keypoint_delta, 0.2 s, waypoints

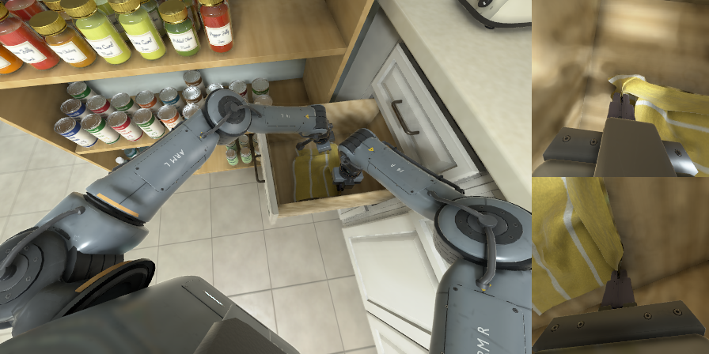R 306 694 225, 14 98 -13, 99 -14 -3, 2. L 265 690 413, 42 89 18, 14 14 -98, 3. Base. Head 31 69. Camera 1184, 0 93 36, 100 0 0

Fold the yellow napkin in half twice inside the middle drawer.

R506493500493501498502500498 L509487503498501495497500504 B500500500 E497499
